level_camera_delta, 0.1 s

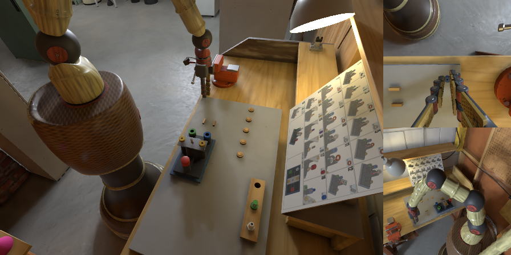R 13 670 830, 1 100 0, 31 0 95, 11. Base. Camera 1522, -6 74 67, 100 8 0

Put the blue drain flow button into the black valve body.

R499479459500501501496 B500500500
